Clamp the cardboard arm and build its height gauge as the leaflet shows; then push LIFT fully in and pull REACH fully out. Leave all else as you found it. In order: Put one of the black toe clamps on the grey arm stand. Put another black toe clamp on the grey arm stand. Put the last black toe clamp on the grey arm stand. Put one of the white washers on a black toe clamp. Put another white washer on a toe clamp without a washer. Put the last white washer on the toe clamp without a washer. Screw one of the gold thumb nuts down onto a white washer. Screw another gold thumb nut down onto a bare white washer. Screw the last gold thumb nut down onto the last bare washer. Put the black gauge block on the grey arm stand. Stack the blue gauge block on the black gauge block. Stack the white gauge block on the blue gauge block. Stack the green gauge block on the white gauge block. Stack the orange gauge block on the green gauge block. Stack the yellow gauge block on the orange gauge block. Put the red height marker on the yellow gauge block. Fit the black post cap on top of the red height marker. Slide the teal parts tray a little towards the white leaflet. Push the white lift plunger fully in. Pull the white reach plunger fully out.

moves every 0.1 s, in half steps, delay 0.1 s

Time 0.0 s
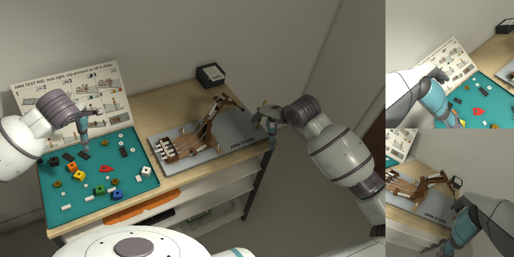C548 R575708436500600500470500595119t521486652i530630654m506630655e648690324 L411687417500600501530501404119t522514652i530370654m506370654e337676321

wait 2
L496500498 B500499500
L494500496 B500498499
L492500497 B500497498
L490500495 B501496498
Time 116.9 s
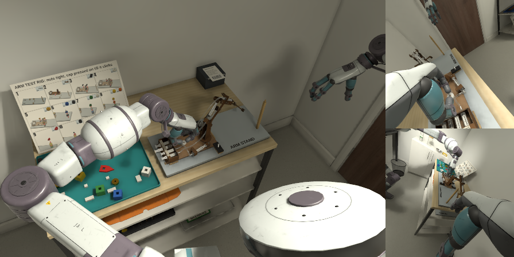C548 R650695476500600500400500500119t521486652i530630654m506630655e691638370 L501724438497600501412498453004t525461634i527428636m509444579e400669346

L597498501500494500500e543488559
L586502512500496500500e544490557
L573508517500496500500e543492552
L559510520501496498500
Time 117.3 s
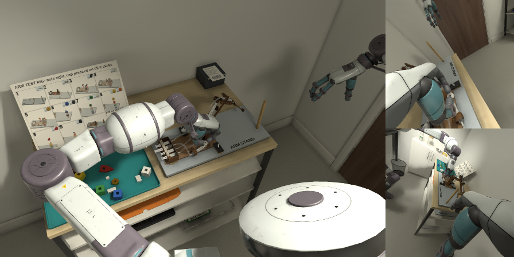C548 R650695476500600500400500500119t521486652i530630654m506630655e691638370 L522724438497600500414498448004t525461634i527428636m509444579e409666359

L545510521501496498500
L532510522
L523508518502498501500
L515506515502498501500
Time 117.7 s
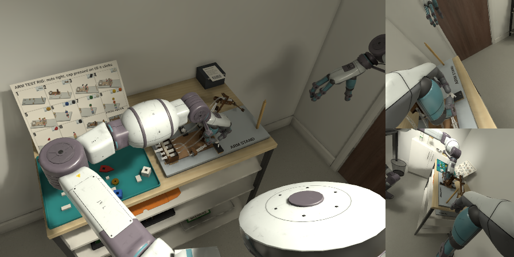C548 R650695476500600500400500500119t521486652i530630654m506630655e691638371 L532726442497600500416498446004t525461634i527428636m509444579e416666367

L511504511
L506502507
L503502503
hold
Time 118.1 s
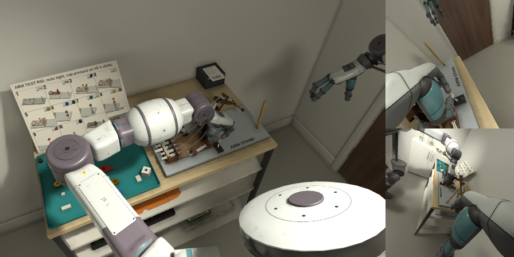C548 R650695476500600500400500500119t521486652i530630654m506630655e691638370 L535727445497600500416498445004t525461634i527428636m509444579e419667370

hold
hold
L500510500
L500520500
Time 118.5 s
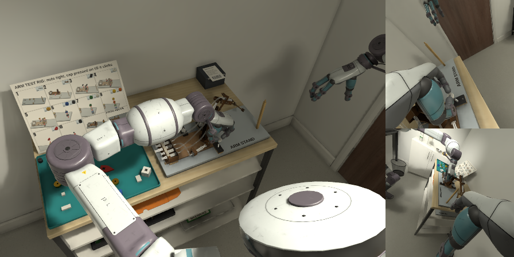C548 R650695476500600500400500500119t521486652i530630654m506630655e691638370 L535727445497600501416498445004t525461634i527428636m509444579e419667370

L499526502
L499524502499498502500e503502503
L500516500
L500508500
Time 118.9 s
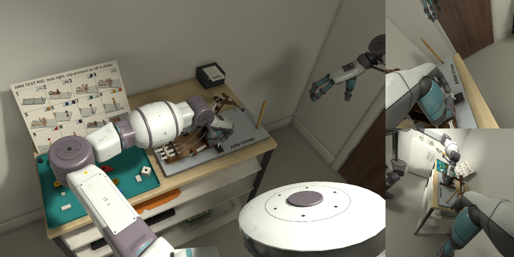C548 R650695476500600500400500500119t521486652i530630654m506630655e691638370 L535733445496600500417497445004t525461634i527428636m509444579e419669370

L500508500
L500508500
hold
hold
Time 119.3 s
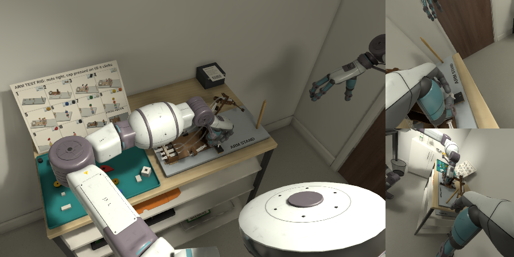C548 R650695475500600500400500500119t521486652i530630654m506630655e691638370 L535733445496600500417497445004t525461634i527428636m509444579e419669371

L500496500
L500488500
L500480500
L500478500
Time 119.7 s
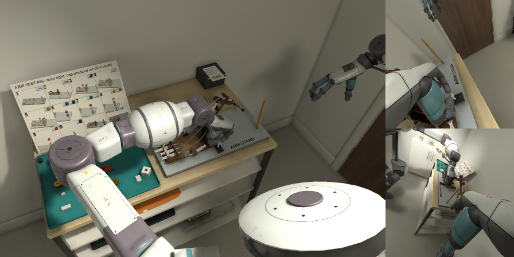C548 R650695476500600500400500500119t521486652i530630654m506630655e691638370 L535732445496600500417497445004t525461634i527428636m509444579e419669371

L500478500t499491496i501509495
L500480500
L500488500
hold
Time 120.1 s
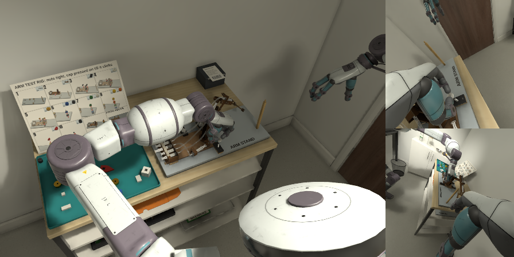C548 R650695476500600500400500500119t521486652i530630654m506630655e691638370 L535727445496600500417497445004t524461634i527428636m509444579e419667370

Lt500492496m500500499
Lt500495498i501506497
Li501505497
Lm500500501
L500502500
L500510500e502494501
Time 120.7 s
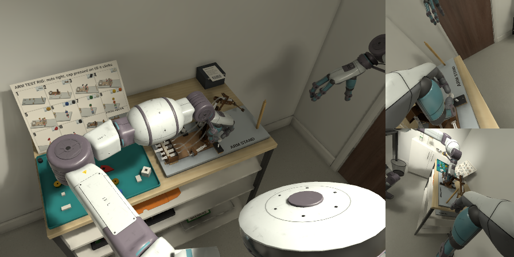C548 R650695476500600500400500500119t521486652i530630654m506630655e691638370 L535727445496600500417497445004t524461634i527428636m509444578e419667370

L500518500501502503500e505500504
L501522498e503508503
L501526498501500503500e503506503
L500514500e505504504
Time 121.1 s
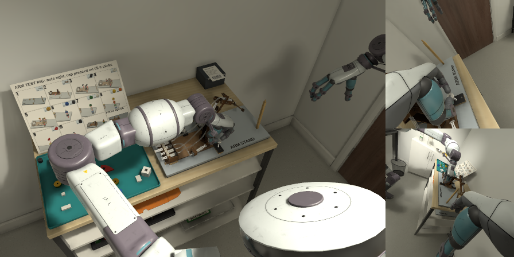C548 R650695475500600500400500500119t521486652i530630654m506630655e691638370 L535731445495600500416496445004t524461634i527429636m509444579e420667371

L501506498e500502500
L500504500
L500506500
L500506500
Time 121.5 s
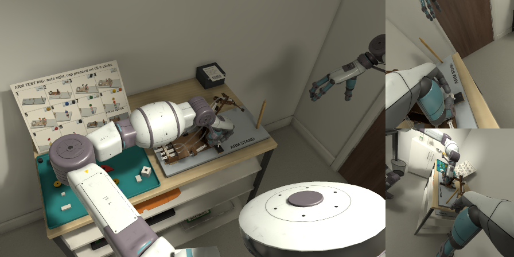C548 R650695476500600500400500500119t521486652i530630654m506630655e691638370 L535733445494600501417496445004t524461634i527429636m509444579e420668371

L500506500
hold
hold
hold
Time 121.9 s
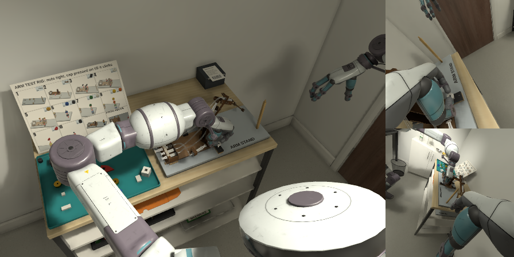C548 R650695476500600500400500500119t521486652i530630654m506630655e691638370 L535734445494600501417496445004t524461634i527429636m509444579e420668371

L500512500
L500524500
L500524500
L500514500t500496498i501503498
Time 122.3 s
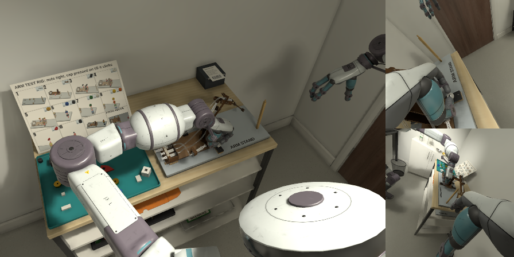C548 R650695475500600500400500500119t521486652i530630654m506630655e691638370 L535737445494600501417496445004t524461634i527429636m509444579e420670371

L500506500t500499499i500501499
Lt500501500i500499500
L500500500499500502500
Lt500502500i500499500
